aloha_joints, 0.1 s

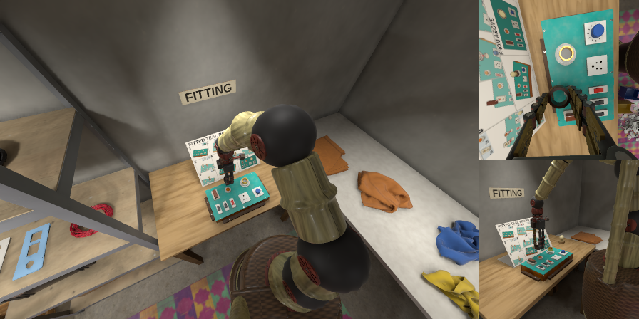R joints -24 11 33 97 1 38 -81, 503 216 134, 0 1 -100, -97 -25 0, 48. Torso joints 267. Base. Camera 47 187 914, 59 -5 -80, -8 -100 0
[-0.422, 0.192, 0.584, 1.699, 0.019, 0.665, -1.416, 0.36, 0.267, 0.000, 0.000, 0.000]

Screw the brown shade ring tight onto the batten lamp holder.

[-0.332, 0.159, 0.596, 1.739, 0.005, 0.650, -1.552, 0.31, 0.267, 0.000, 0.000, 0.000]
